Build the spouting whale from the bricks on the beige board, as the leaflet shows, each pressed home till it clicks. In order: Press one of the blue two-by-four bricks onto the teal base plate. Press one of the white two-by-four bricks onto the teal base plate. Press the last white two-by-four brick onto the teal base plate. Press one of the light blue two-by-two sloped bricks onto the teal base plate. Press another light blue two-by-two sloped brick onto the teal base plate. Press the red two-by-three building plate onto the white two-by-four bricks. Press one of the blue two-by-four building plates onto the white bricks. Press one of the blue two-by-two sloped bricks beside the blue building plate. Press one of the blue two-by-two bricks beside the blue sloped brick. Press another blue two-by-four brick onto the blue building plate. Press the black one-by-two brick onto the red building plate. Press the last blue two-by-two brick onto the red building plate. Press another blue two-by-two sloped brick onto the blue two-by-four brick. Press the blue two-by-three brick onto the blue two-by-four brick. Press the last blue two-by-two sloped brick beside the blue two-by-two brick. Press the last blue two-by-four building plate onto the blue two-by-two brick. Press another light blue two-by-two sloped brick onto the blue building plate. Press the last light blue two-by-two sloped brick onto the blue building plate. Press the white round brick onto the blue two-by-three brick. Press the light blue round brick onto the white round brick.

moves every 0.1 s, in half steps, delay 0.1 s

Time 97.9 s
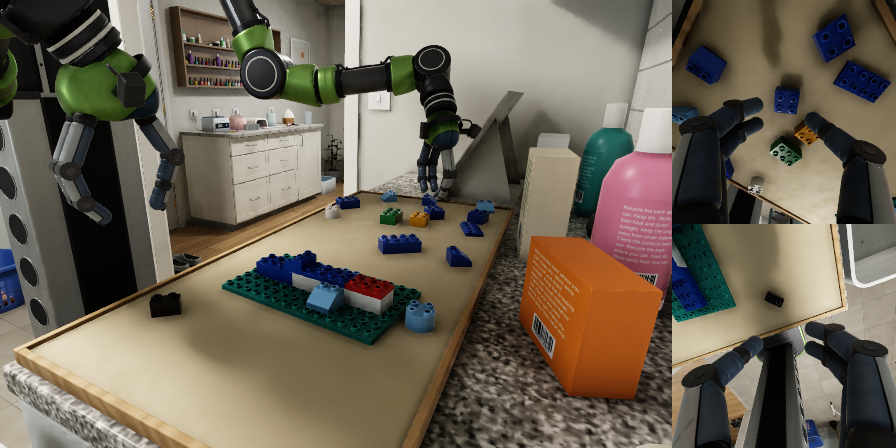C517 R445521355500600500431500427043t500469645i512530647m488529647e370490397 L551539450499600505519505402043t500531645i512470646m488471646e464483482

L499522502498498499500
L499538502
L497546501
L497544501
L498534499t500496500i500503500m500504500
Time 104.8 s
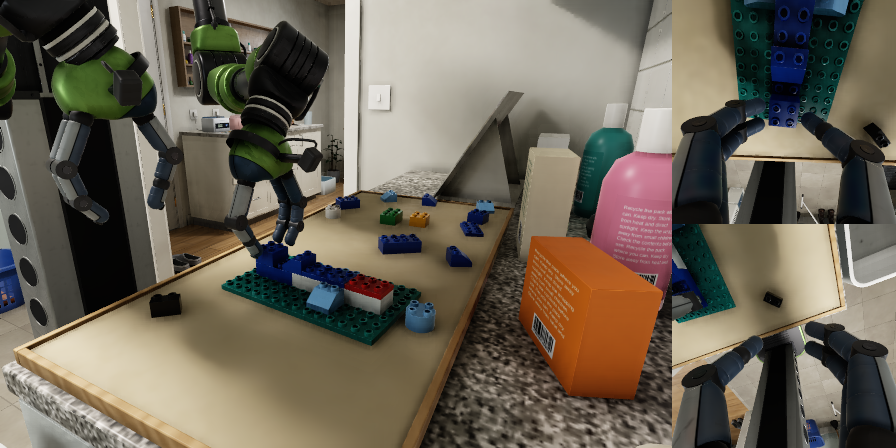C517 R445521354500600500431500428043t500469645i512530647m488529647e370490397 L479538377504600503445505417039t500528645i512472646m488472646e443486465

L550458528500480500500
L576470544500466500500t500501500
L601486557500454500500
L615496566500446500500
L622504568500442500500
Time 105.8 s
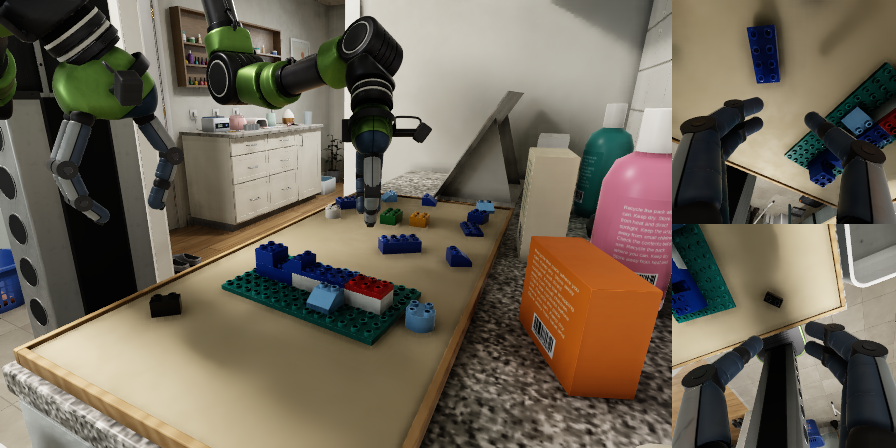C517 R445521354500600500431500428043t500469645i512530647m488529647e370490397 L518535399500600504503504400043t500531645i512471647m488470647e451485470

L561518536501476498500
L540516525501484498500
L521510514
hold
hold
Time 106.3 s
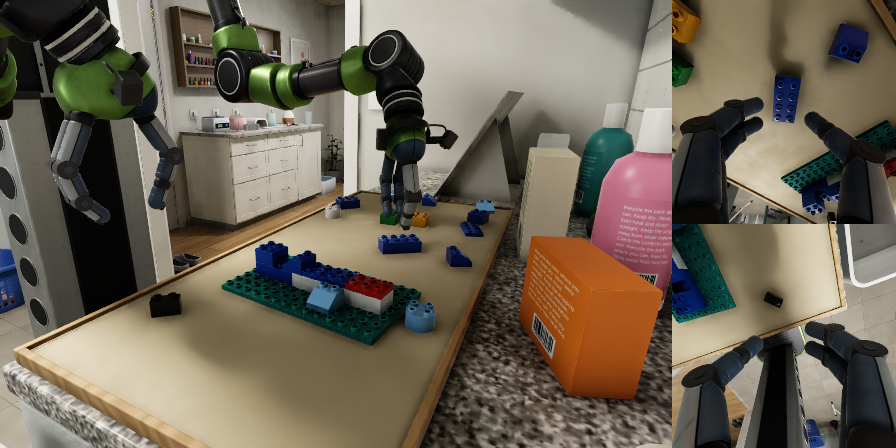C517 R445521354500600500431500428043t500469645i512530647m488529647e370490397 L527538403500600504515504401043t500531645i512471647m488470647e454484470

L499500502
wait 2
R511500500499504502500 L499510502499500502500
R521500495499510502500 L497522501
R530504492499516504500 L497538501
R533512490499522504500 L497548501
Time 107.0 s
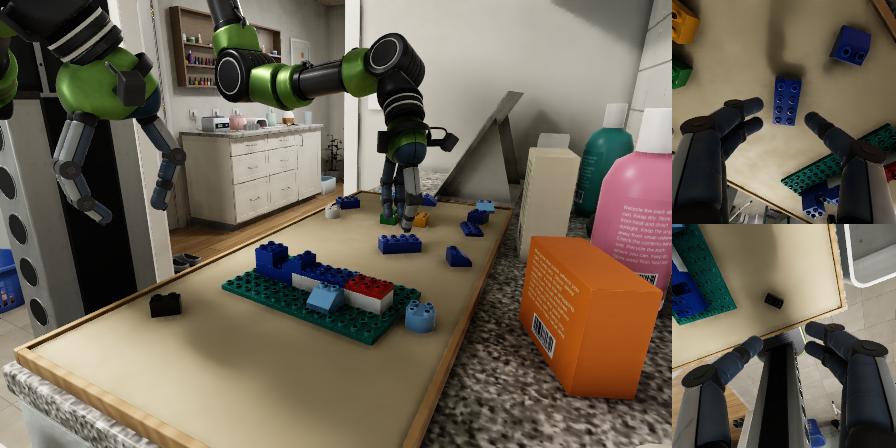C517 R447521354499600499429499430043t500469645i512530647m488529647e372490395 L527541404500600504515504401043t500531645i512471647m488470647e455484470

R530534493499528504500 L497546501
R525554496499532504500 L497536501t500496500i500504500m500505500
R516572497497530503500 L499522502t500489500i500511500m500512500
R509576499497526501500 L499512502t500494499i500504499m500505499
R504568499497518501500 Lt500498500i500502500m500503500
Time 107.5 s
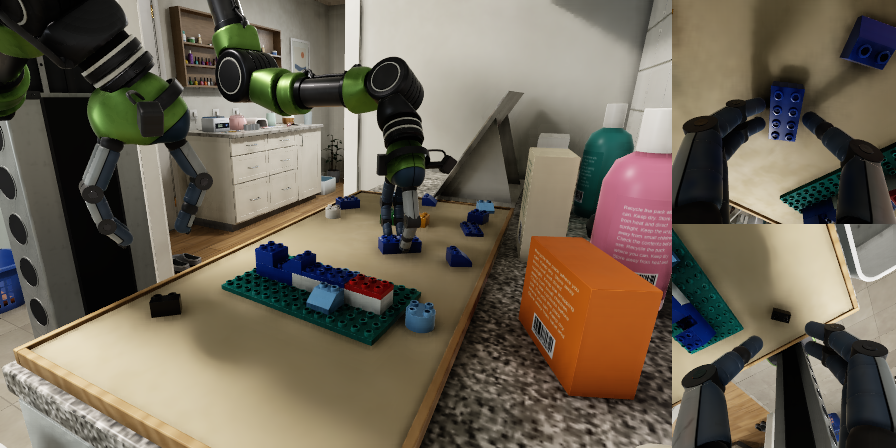C517 R452530352496600499417496445043t500469645i512530647m488529647e372490395 L527548403500600504515504401030t500524645i512477647m488477647e455484470

R500552500498512499500 Lt500497499i500503499m500504499
R499532502 Lt500487496i500510498m500511497
Lt500479492i500516495m500517494
Lt500477491i500517494m500519493
R497500501 L497496501i500517494
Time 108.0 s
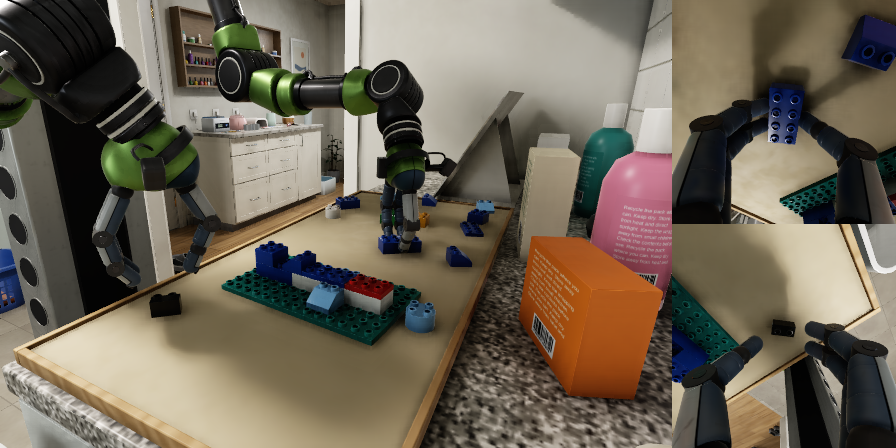C517 R453539352496600498413495451043t500469645i512530647m488529647e371490396 L527549404500600504515504401026t500522644i512479646m488479646e455484470

L497484501
L496468499t500479492
L491452490500504500500
L481442474500512500500
L463442449500526500500
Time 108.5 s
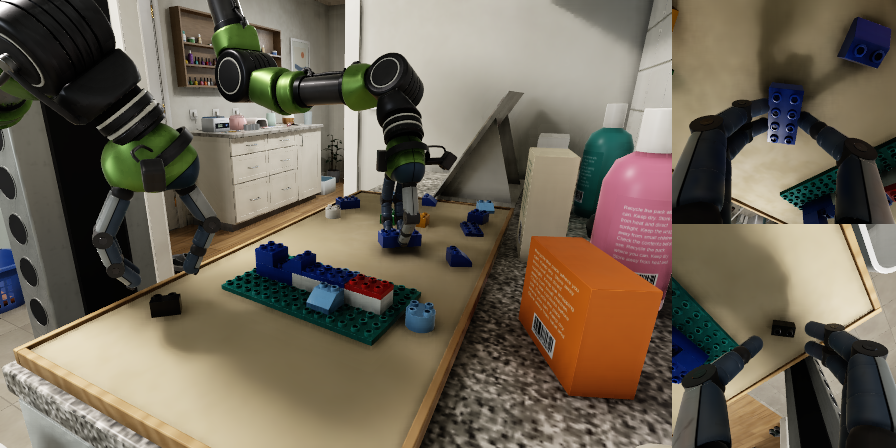C517 R453539352496600498413496451043t500469645i512530647m488529647e370490396 L526544403500600504514504401026t500521644i512478646m488479646e454484469

L446448424500540500500
L433458407500552500500
L426466396500558500500
L423474393502562501500
L424478391502564501500
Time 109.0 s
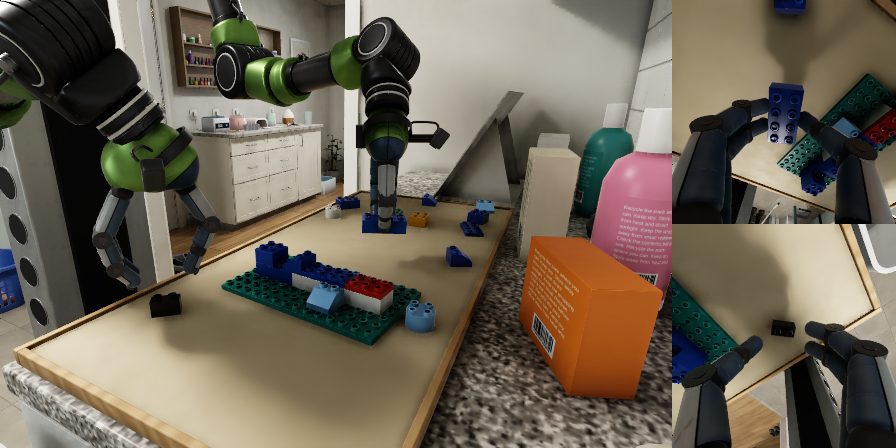C517 R453539352496600498413496451043t500469645i512530647m488529647e371490396 L515535386502600505484505401026t500521644i512478646m488479646e456481461

L426486398502560501500
L430494403502552501500
L440508422500540500500
L455520440500528500500
L472528465499516502500
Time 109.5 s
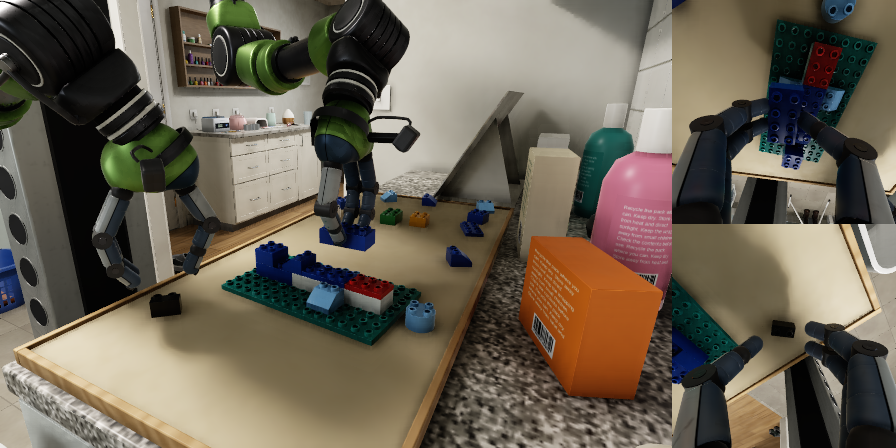C517 R453539352496600498413496451043t500469645i512530647m488529647e370490396 L502534366504600506449507414026t500521644i512478646m488479646e458475448

L486528485
L494522498
L499510502498502499500
L499502502
hold
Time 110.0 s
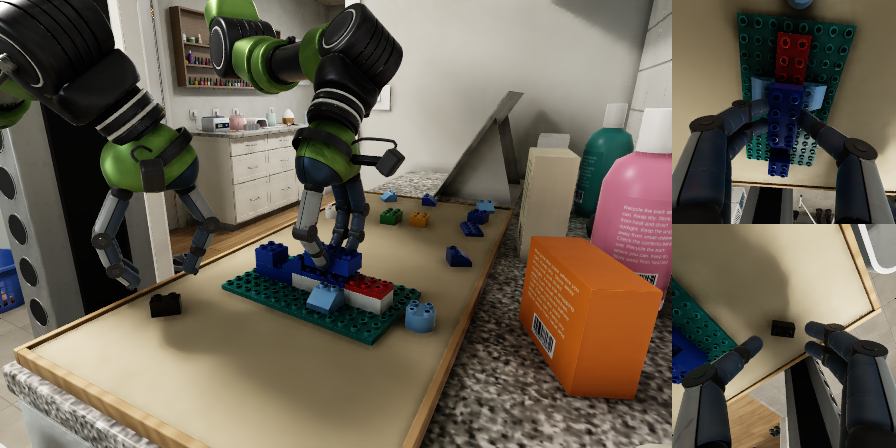C517 R453539352496600498413496451043t500469645i512530647m488529647e370490396 L500539363503600505445506417026t500521644i512478646m488479646e458474446

hold
L495502502498500499500
L492504504
L490506505498502499500
hold
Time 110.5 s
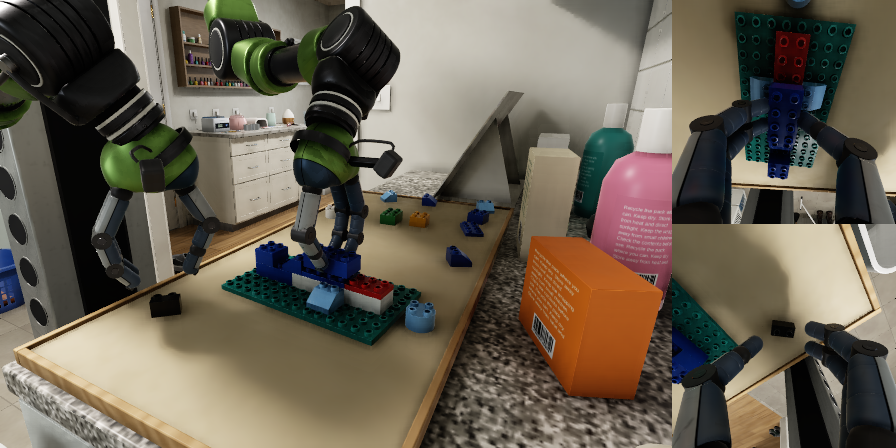C517 R452539352496600498413496451043t500469645i512530647m488529647e370490396 L499539363504600504444506417026t500521644i512478646m488479646e458475446

L494502504
Lt500480492i500518493
L499502504
L499504502
L499508502503500499500
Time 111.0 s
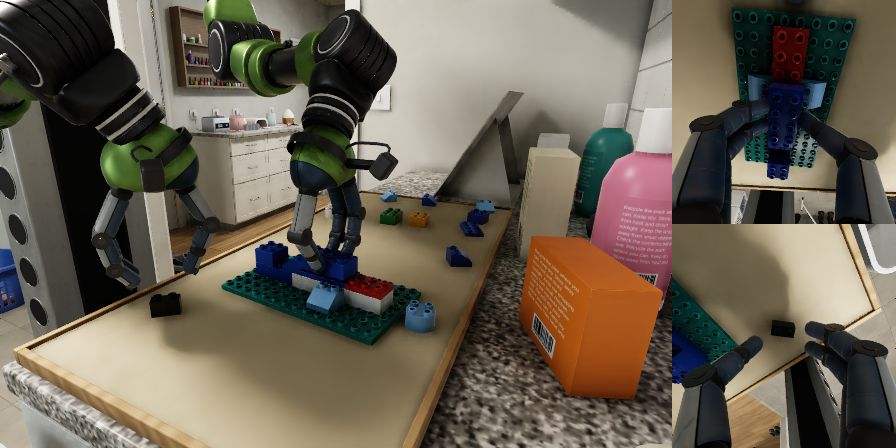C517 R453539352496600498413496451043t500469645i512530647m488529647e370490396 L498540363504600504444506418025t500521644i512479646m488479646e457475447

L499512502506500496500
L499518502
L499524502506500496500
L499524504497500501500
L501524504491500507500
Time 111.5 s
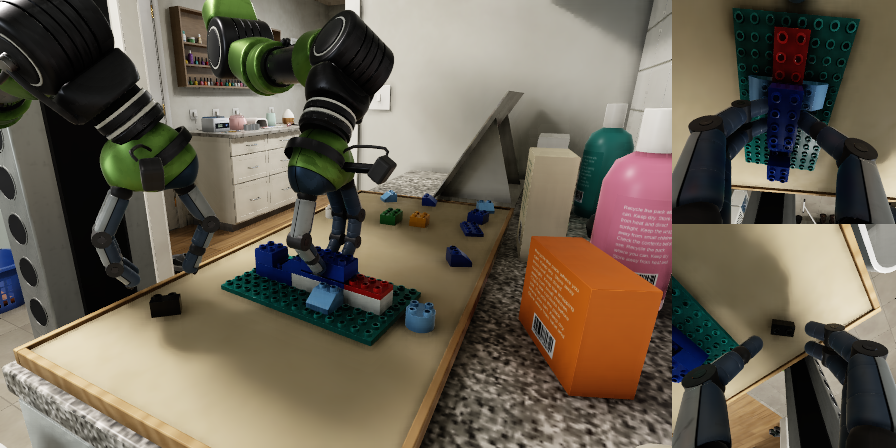C517 R452539352496600498413496451043t500469645i512530647m488529647e371490396 L498541363506600506444509418025t500521644i512478645m488478646e458474445

L500520506488500509500
L501518504t500480492i500518495
hold
hold
hold
R500510500 L499508504t500490497i500509498m500510498
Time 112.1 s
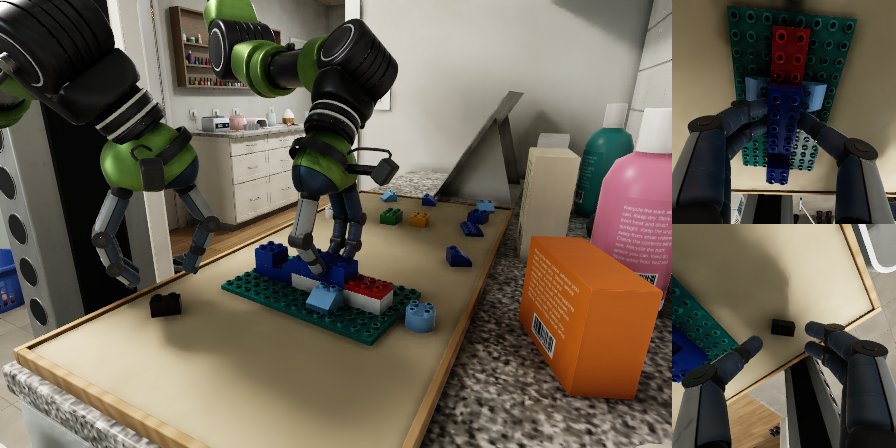C517 R452539352496600498413496451043t500469645i512530647m488529647e371490396 L499541363503600501444503417025t500521644i512478645m488478646e458475447

R501522498 L499502504t500501500i500501500m500501500
R501538498 L497500501t500501500i500499500m500499500
R500546500498502499500 L497498501t500502500i500497500m500498500
R499542502 L497496501t500503500i500497500m500497500
R497534503t500504500i500496500m500496500 L497490503t500505500i500495500m500495500
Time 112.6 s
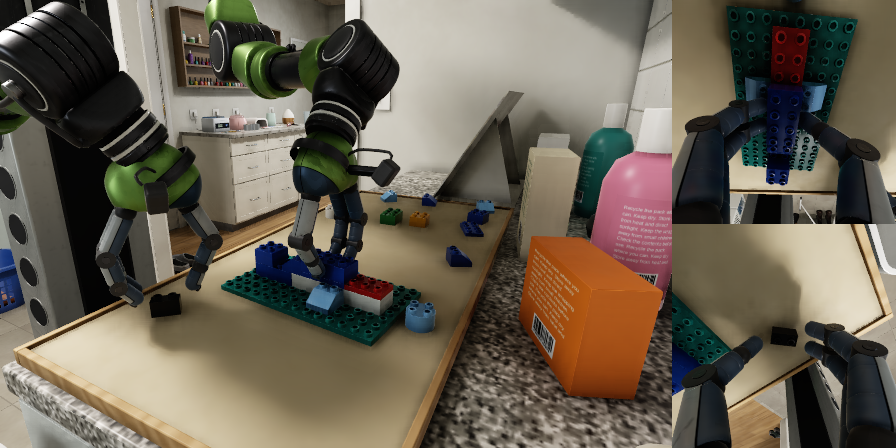C517 R453546352496600498413495451043t500469645i512530647m488529647e370490396 L499541363502600502444503417032t500524644i512475646m488475646e458475447

R497520503t500512500i500488500m500489500 L497476503t500506501m500495500
R499512504t500509500i500492500m500493500 L501462504
Rt500506499i500495499m500495499 L511452512498494499500t500503501i500498500
Rt500512495i500490496m500489496 L522450527500488500500i500499501
Rt500520491i500484494m500482493 L545458552500476500500
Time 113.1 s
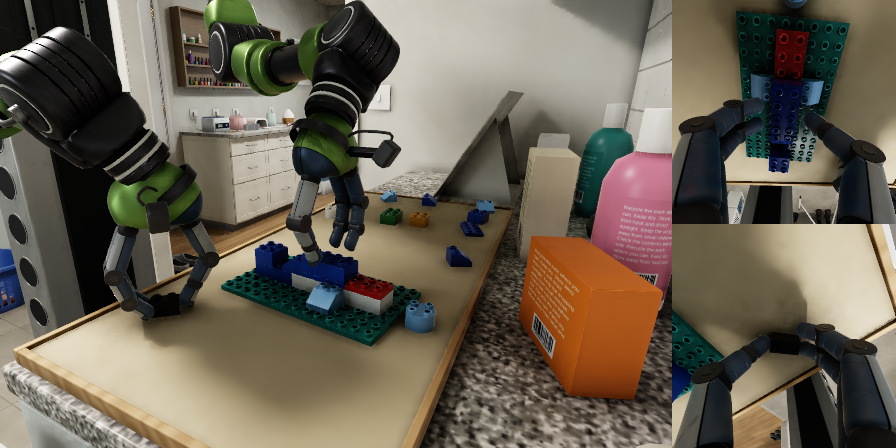C517 R453549352496600498413495451024t500479644i512519645m488522646e370490396 L500535364503600501446502416042t500530645i512470646m488471646e457476449

Rt500520492i500486495m500481494 L567468574500466500500
Ri500491497m500478493 L585484596500454500500
Rt500516494m500476492 L596492606500446500500
Ri500498500m500474491 L601502610499440502500
R497498501t500513496i500500501m500475491 L601504610499438502500
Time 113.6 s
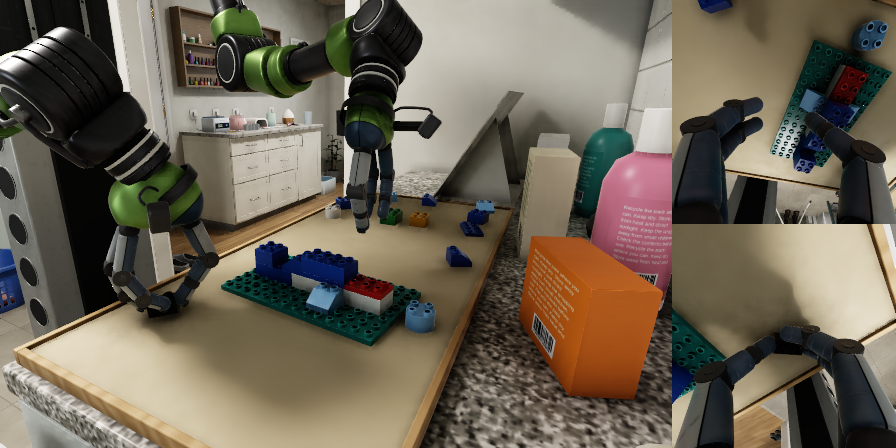C517 R453548352496600498413495451014t500484643i512505641m488525647e370490396 L516531382501600501473502404043t500530645i512470647m488470646e458480459

R497484501t500512496i500501501m500477492 L601508610502438501500
R502468501500498500500t500511496i500502501 L601508610502438501500
R516450502500492500500t500510497i500503501m500480494 L600508609502438501500
R537440504500484500500t500508497i500503501m500482494 L601508610502438501500
R571440508500472500500t500507498i500503501m500481494 L601508610503438499500
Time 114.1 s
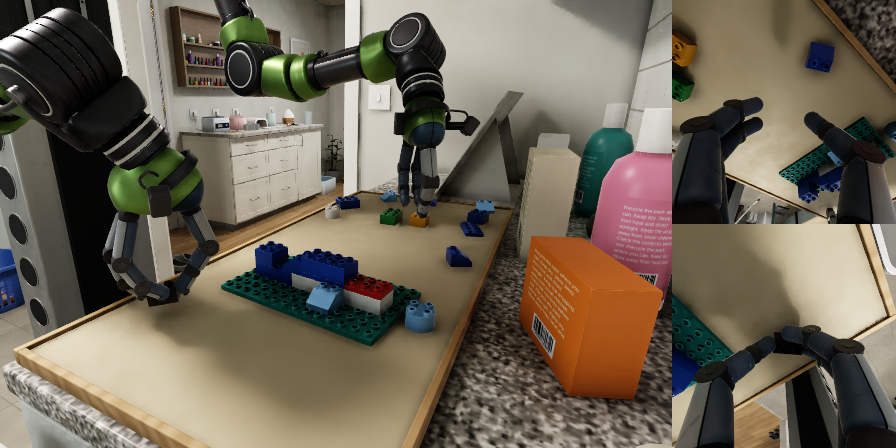C517 R455542352496600498414495449016t500483644i512507642m488525647e372490395 L536533404499600502517502401043t500530645i512470647m488470646e461481468

R600444510500460500500m500480494 L603508610503438499500
R623452511500450500500t500507498i500502501 L603508610503438499500
R633458513500444500500m500482494 L603508610503440499500
R637466514501442498500 L600510609503444499500
R639470515501442498500 L596510606503448499500
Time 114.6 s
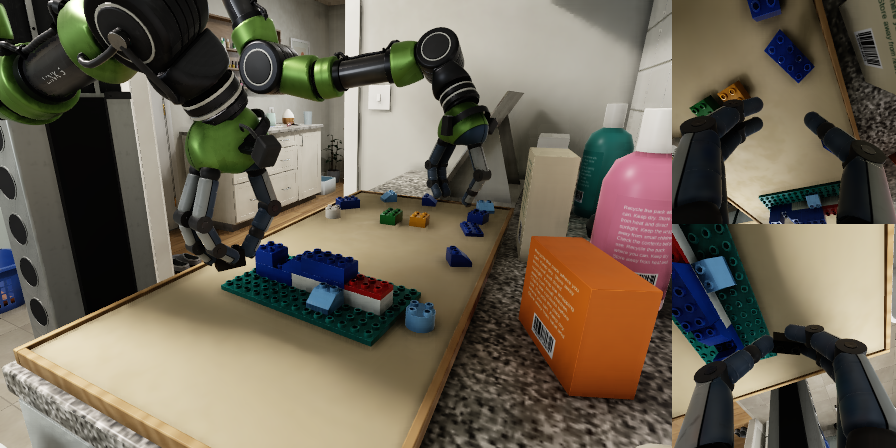C517 R478533354497600496436495424018t500481644i512510643m488523647e393488383 L557535426497600503556504417043t500530645i512470647m488470646e468480473

R637474514501444498500t500507498i500501501m500484495 L585510596503456499500
R634478515501448498500 L573512581503464499500
R621488513501458498500 L554514559503474499500
R602502510501468498500i500501500m500485495 L535514540503484499500
R569524507500480500500t500507498 L515510522
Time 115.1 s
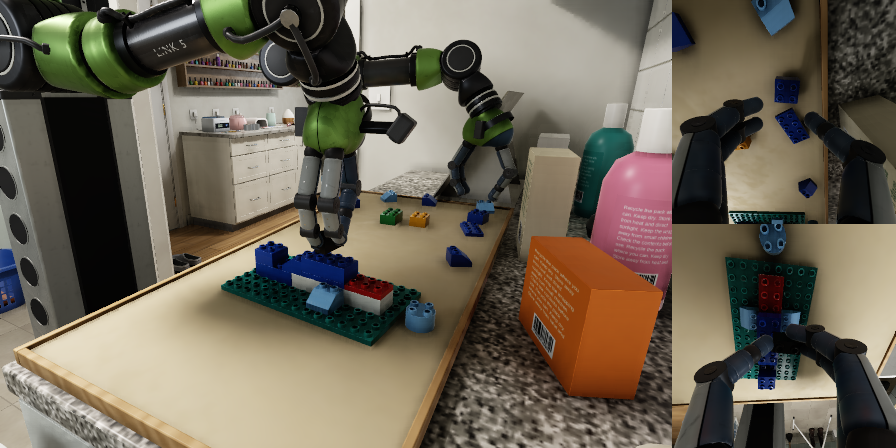C517 R505530357499600496465495407019t500481645i512511644m488523647e418478375 L571538442496600503574505433043t500530645i512470647m488470646e476476476

R539540505500488500500t500506498i500502500
R515546501
R502540501i500501500
R498526499t500509497i500499500m500485495
Rt500511496i500497499m500484495 L498498499
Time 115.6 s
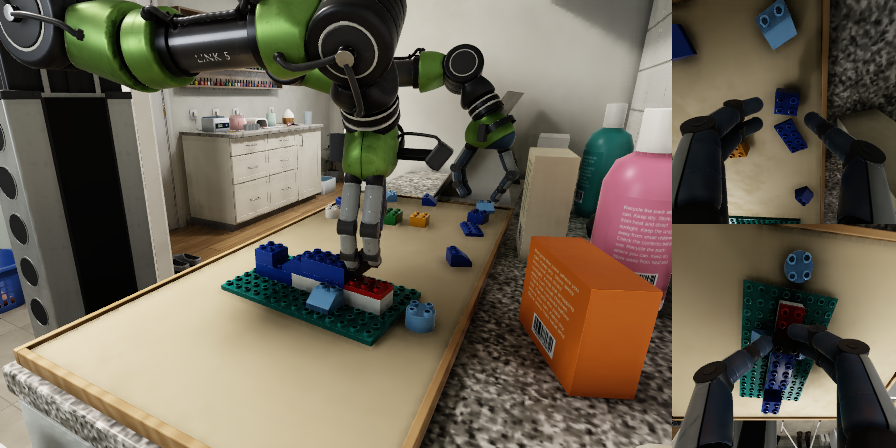C517 R510538358498600496470495405020t500480645i512512644m488522647e424474374 L572539443497600504575505434043t500530645i512470647m488470646e477476476

R498504499
Rt500512496i500497499m500482494
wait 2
Rt500510497m500483494
Rt500509497i500501500m500484495
L496496499
Ri500501501
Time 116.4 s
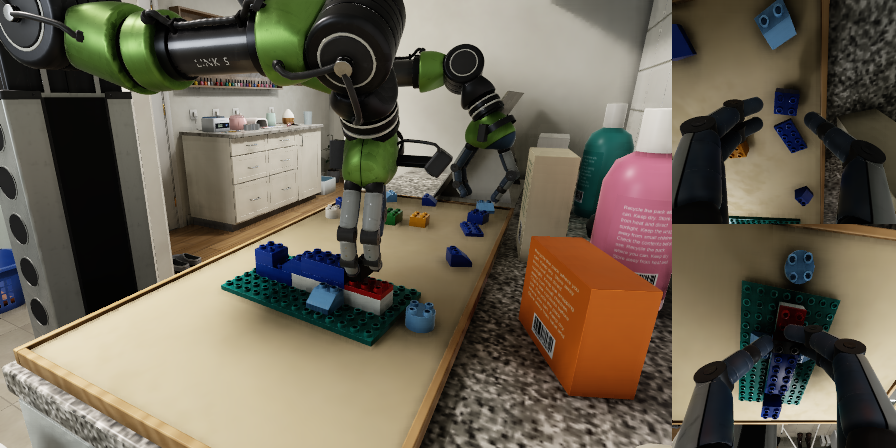C517 R510539358499600495469495405018t500481645i512509643m488522647e424474374 L572539443497600504575505434043t500530645i512470647m488470646e477476476

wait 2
R494500500500502500500
R490502499501506503500
Rt500508498i500501500
R491502501
hold
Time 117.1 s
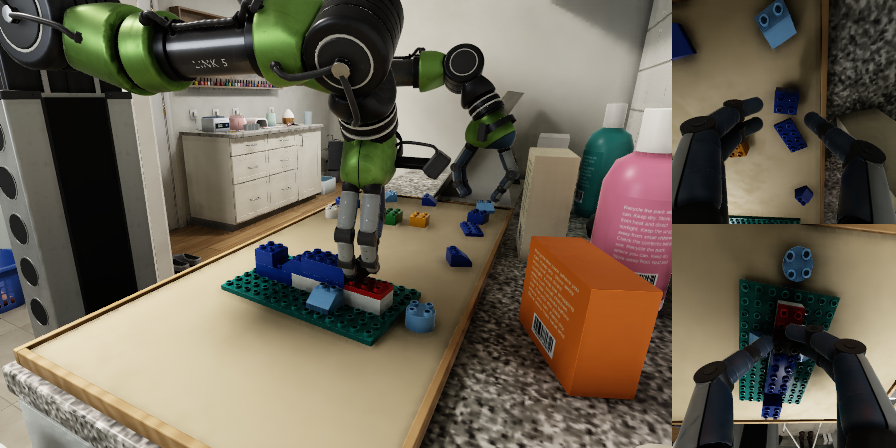C517 R509539358498600496467495406019t500480645i512510644m488522647e424475374 L572538443497600504575505434043t500530645i512470647m488470646e477476476

Rm500485495
R496502501
R496504499
R496508499
R498512499
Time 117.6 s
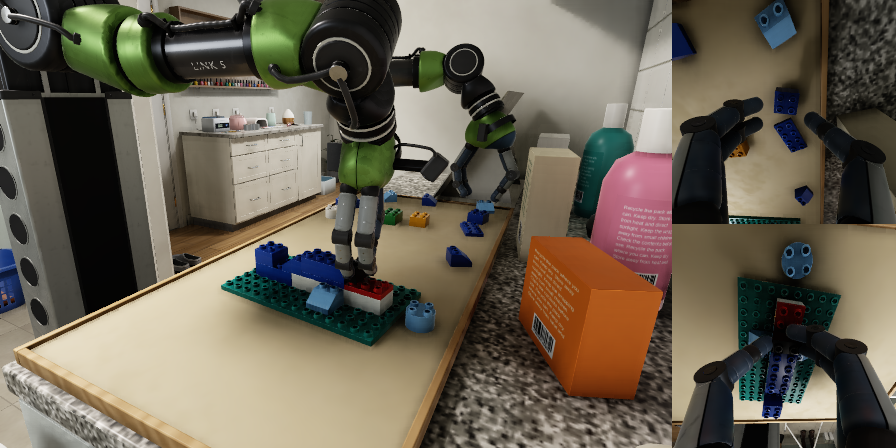C517 R509540358497600496467495406019t500480645i512511644m488522647e423475374 L572538443497600504575505434043t500530645i512470647m488470646e477476476

R498512499
R498512499
R498510499
hold
hold
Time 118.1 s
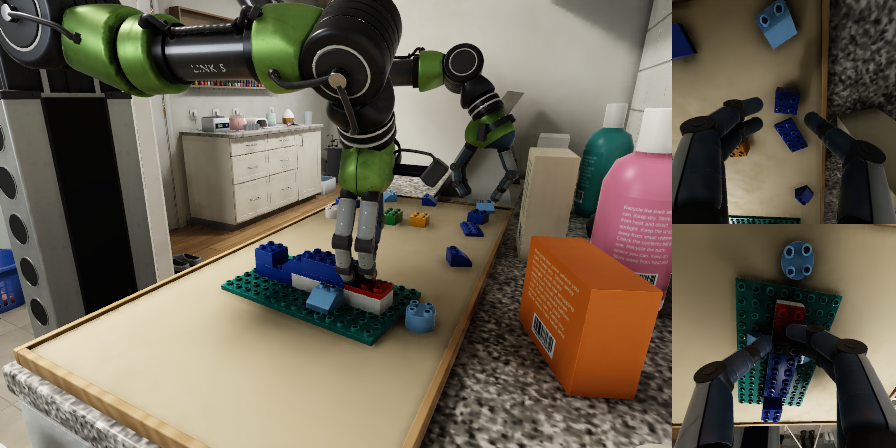C517 R509541358498600496467495406019t500480645i512511644m488522646e424474374 L572538443497600504575505434043t500530645i512470647m488470646e477475476

hold
R496504501t500504499m500492498 L501510498500498500500
R496498501t500499500m500500501 L501520498498496499500
Rt500498500i500502500m500501500 L499538497
R496496499501500498500t500497500i500503500m500502500 L498546499
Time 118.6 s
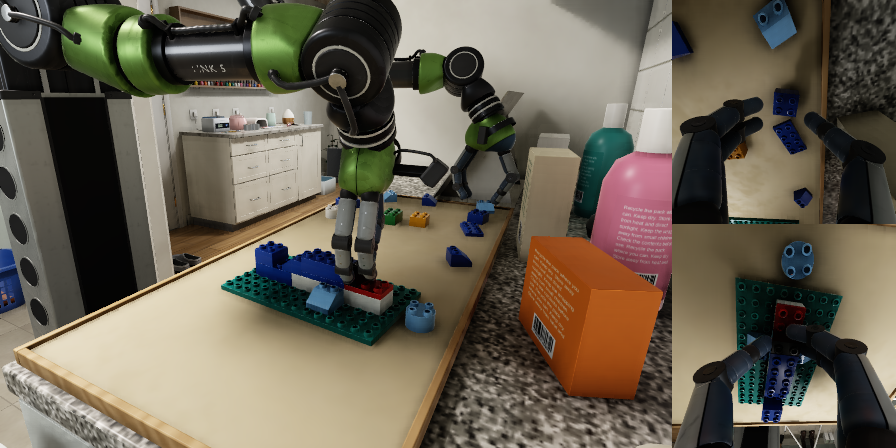C517 R509541358497600496467495406021t500479645i512511644m488524647e424475374 L572541443497600503576504435043t500530645i512470647m488470646e477475476

Rt500497500i500505500m500503499 L496544499
R497490501t500492500i500513501m500508500 L496534501t500497501i500504500m500503501
R497476501i500514502m500506500 L496522501500500500500t500489501i500512500m500511501
R496462499i500512502m500503500 L497514501t500495500i500505500m500505500
R490452486500504500500t500497500 Lt500493498i500506499m500506499
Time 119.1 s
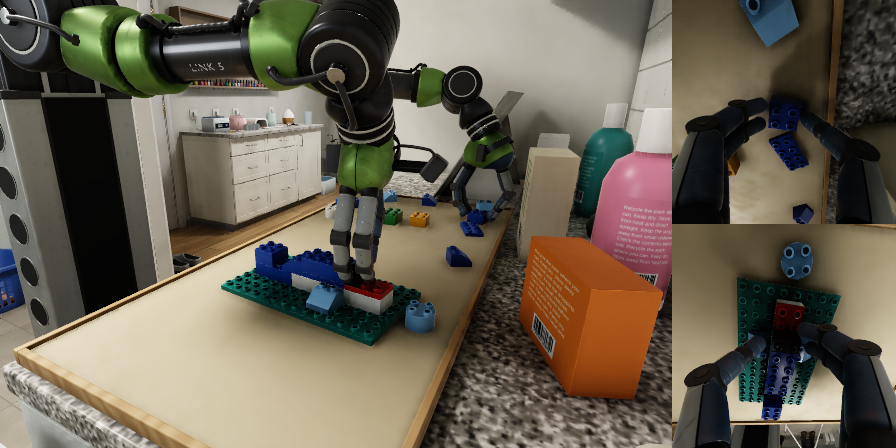C517 R509538358498600496467496406040t500471645i512526646m488530646e423475374 L572548442497600503576504435029t500524646i512477647m488477647e479474475

R479450469500510500500i500504501 Lt500485494i500512496m500512496
R462456438501522498500 Lt500478491i500518494m500518494
R447468409501532498500 Lt500478491i500519494m500518494
R434480386501542496500
R425492374503548497500 L496494499
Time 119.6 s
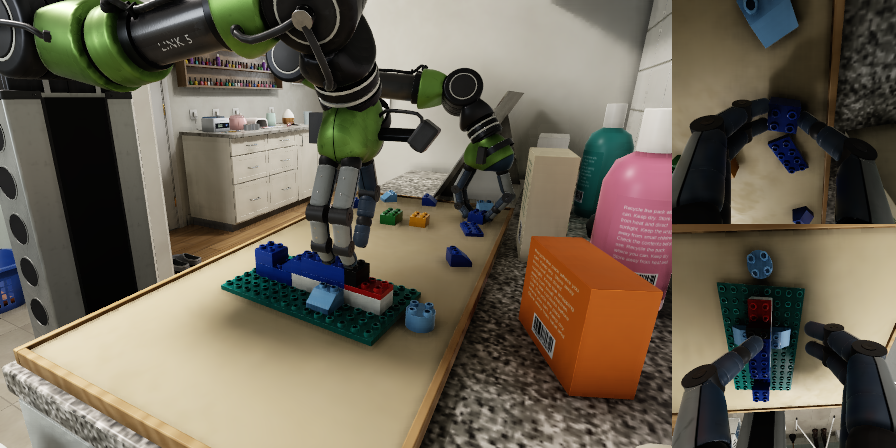C517 R502530345499600497453497412043t500469645i512529647m488530646e417478371 L572549443497600503576504435026t500521644i512479646m488478646e479474475

R425500370503550497500 L496480499
R425506374503548497500 L495462496
R433508388501542498500 L485448482500506500500
R444510406501534498500 L471442462500514500500
R459512430500524500500 L450448432500528500500
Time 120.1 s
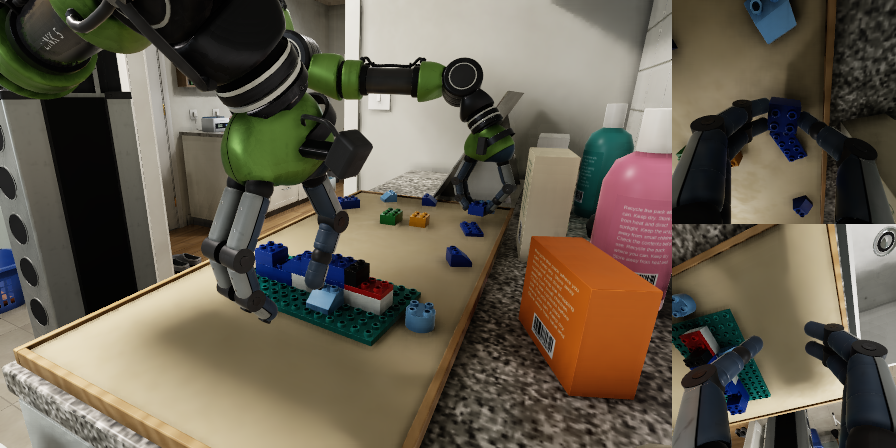C517 R489531321500600499428500431043t500469645i512529647m488530646e409479364 L571542440497600503574504433026t500521644i512479646m488478646e477476475

R472514454500516500500 L432456404500542500500
R483510475 L420468385500552500500
L413476379500558500500
L410482375498562499500
L410484375498564499500
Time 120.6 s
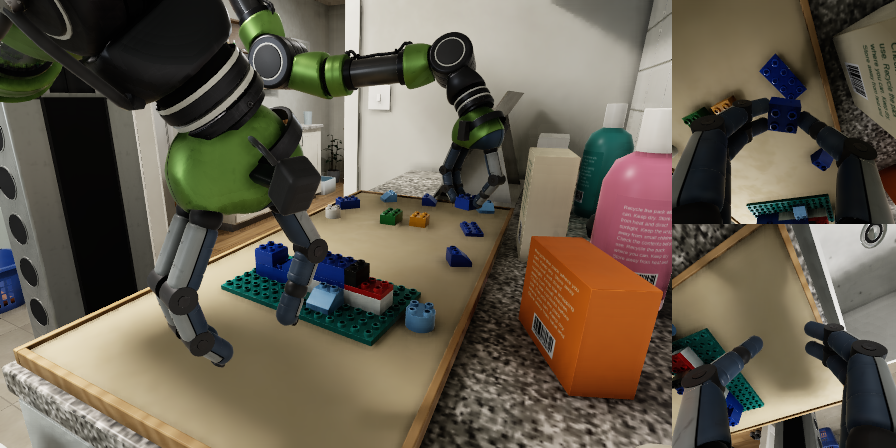C517 R485533315500600500423500436043t500469645i512529647m488530646e408479362 L556536418499600504548504412026t500521644i512479646m488478646e470478469

L410486375498566499500
L412486376500566500500
L413486374500566500500
L413486374502564501500
L411486373501564503500
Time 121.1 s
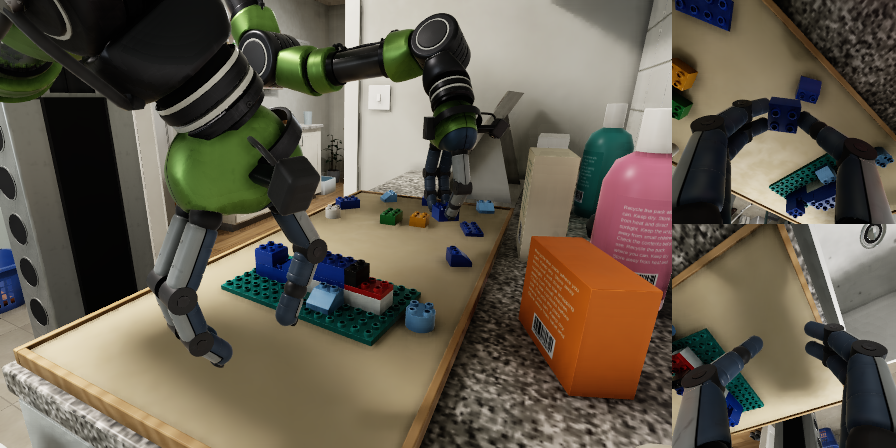C517 R485533315500600499423500436043t500469645i512529647m488530646e408479362 L539533392501600505504505400026t500521644i512479646m488478646e468476459

L410486375501564503500
L410486375500564500500
L412488376500564500500
L415494381500558500500
L420502389501552503500
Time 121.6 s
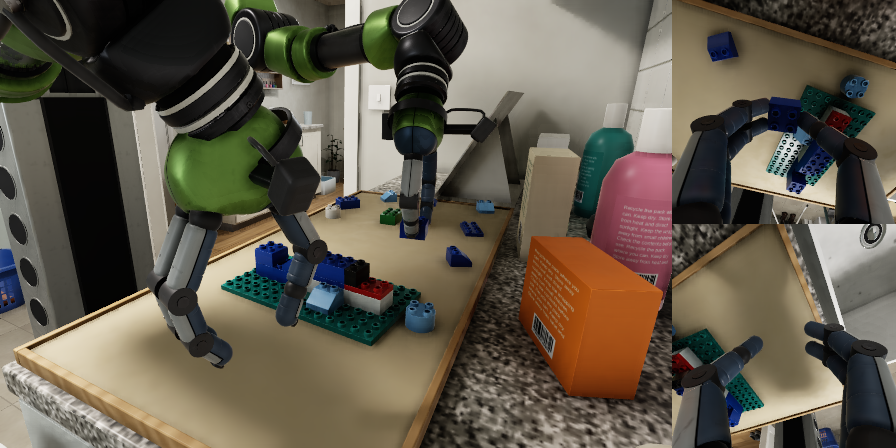C517 R485533315500600499423500436043t500469645i512529647m488530646e408479362 L522531367503600505461506408026t500521644i512479646m488478646e469468444

L434516409501540503500
L451528434500528500500t500480493i500519493
L468536463500516500500
L484536486
L494524498
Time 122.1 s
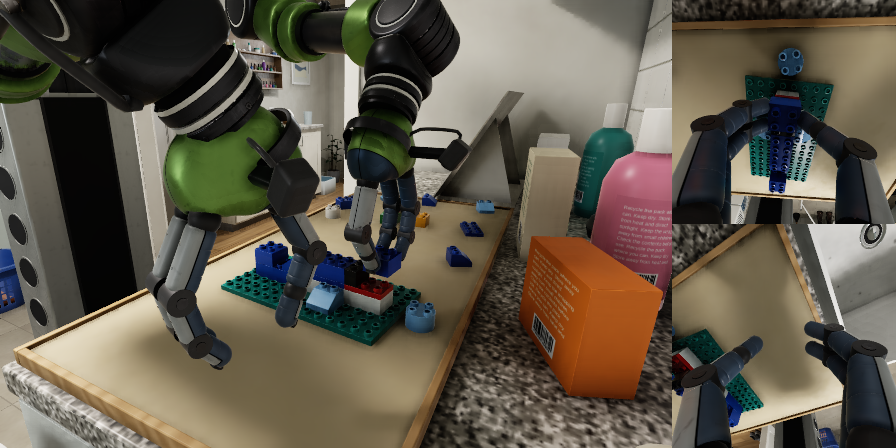C517 R485534314500600500423500436043t500469645i512529647m488530646e408479363 L513537353504600506443507418026t500521645i512479646m488478646e471458432

hold
hold
hold
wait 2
L498498506
R501498504 L499498508
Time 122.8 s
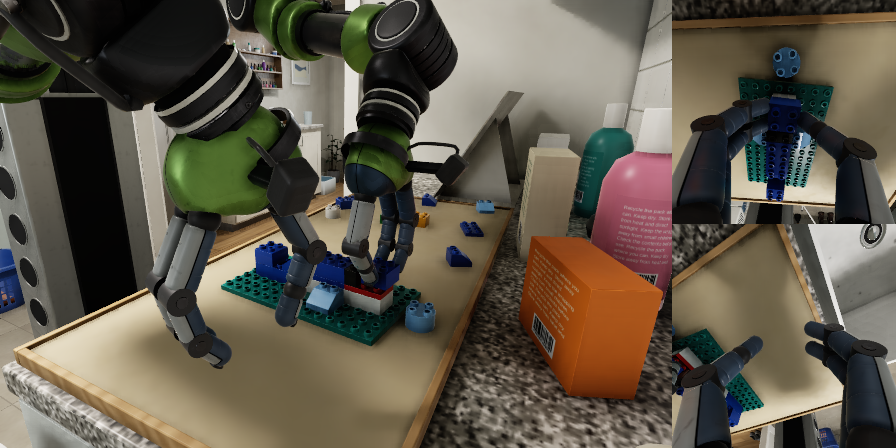C517 R485533314500600500423500436043t500469645i512529647m488530646e408479362 L513539353504600506443507418026t500521645i512479646m488478646e471457431

hold
hold
R501498504
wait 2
L495500509497496501500
L492502512495494502500
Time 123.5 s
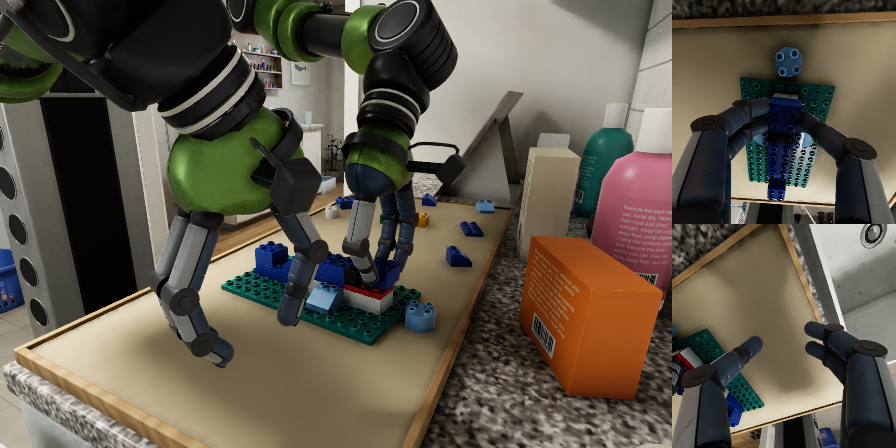C517 R485534315500600500423500436043t500469645i512529647m488530646e408479363 L513539353504600506443507418026t500521645i512479646m488478646e471458432

L489504513
L492502512497496503500
hold
L496500505
L499502504500500500500
